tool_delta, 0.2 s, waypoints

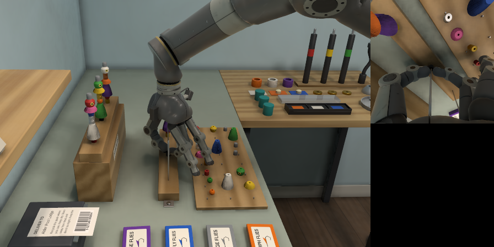R -33 509 825, 0 100 0, 80 0 -60, 4, tips 0 -17 158, 30 111 167, 0 11 160, -30 110 168. Camera 538, 1 45 89, 100 -2 0

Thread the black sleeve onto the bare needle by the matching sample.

R500500499500500500497t500501499i500500500m500499499r500501500
